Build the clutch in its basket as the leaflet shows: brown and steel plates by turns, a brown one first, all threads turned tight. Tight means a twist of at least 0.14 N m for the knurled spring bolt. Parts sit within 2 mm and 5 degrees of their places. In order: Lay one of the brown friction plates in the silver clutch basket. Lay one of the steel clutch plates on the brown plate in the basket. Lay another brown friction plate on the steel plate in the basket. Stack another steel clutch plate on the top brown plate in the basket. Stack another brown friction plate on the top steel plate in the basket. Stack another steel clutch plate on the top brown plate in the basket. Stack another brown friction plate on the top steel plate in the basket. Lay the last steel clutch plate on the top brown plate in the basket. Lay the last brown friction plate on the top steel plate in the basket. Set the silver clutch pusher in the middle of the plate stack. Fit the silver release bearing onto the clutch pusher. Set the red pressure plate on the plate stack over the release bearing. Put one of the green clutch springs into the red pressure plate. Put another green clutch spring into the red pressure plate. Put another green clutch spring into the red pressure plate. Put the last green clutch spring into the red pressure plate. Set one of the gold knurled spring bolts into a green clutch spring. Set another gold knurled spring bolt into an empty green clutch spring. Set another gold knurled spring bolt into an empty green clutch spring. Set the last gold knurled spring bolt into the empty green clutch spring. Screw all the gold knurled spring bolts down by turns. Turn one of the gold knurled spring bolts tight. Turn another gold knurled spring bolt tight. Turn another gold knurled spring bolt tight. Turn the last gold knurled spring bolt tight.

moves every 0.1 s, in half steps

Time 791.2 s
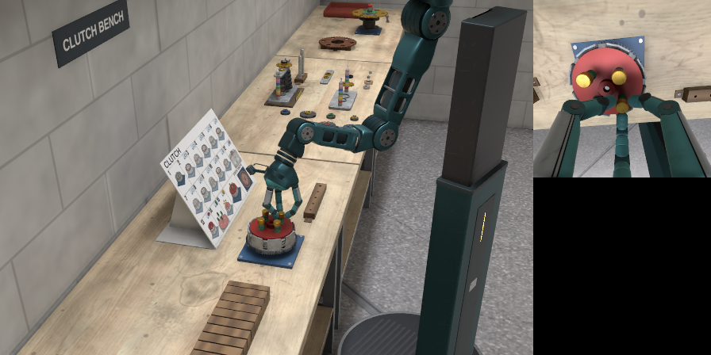C528 R507731637499600500578501563023t500481652i517510652m482510652e580688674

Ri501500501
R500500500
Rt500499500
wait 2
R500490500500466500500t500497500i503502500m497501500
R499480502500430500500
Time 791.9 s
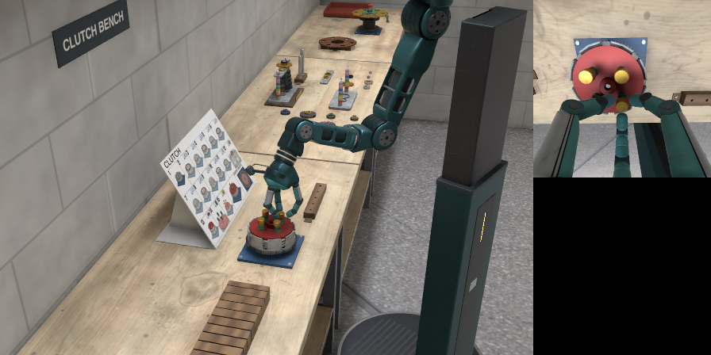C528 R507730636499600500568500574028t500478652i519511653m481511652e579687674

R491476503500412500500
R482480505501410498500
R474486507501410498500
R467490510498412499500
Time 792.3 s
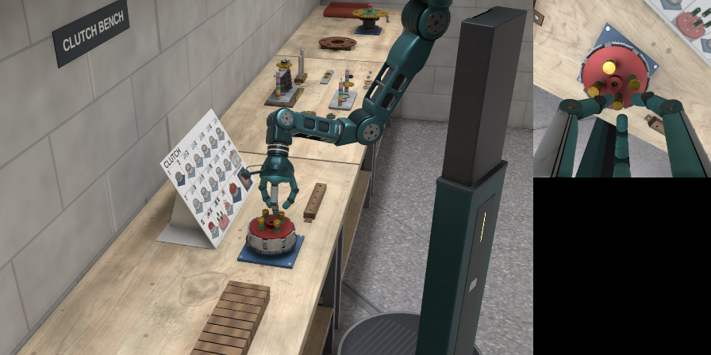C528 R504726638500600501511499599031t500476652i521512653m479512652e569683674

R463496510498412499500
R463498510500412500500
R470498509500410500500
R478498508500416500500
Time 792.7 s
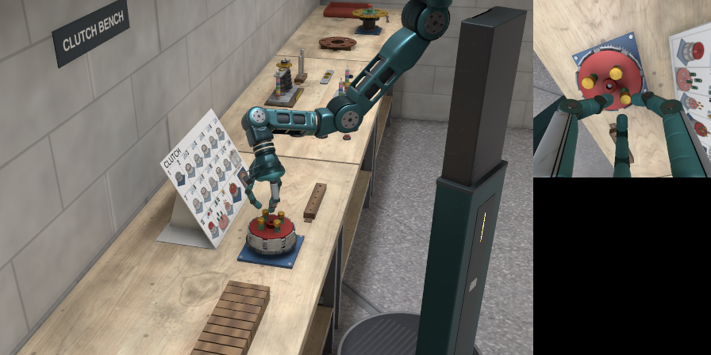C528 R497726640500600500450500587031t500476652i521512653m479512652e554672672

R489500502500446500500
hold
R500500500500496500500
R500498500500500500500
